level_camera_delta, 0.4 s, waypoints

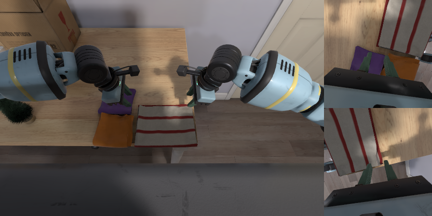R 105 479 332, -24 96 16, 0 -16 99, 35. L -125 478 333, 25 95 17, 1 18 -98, 35. Base. Head 0 58. Camera 1334, 0 85 52, 100 0 0

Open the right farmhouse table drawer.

R499498496500500500500 L499498497500500500500 B419525503
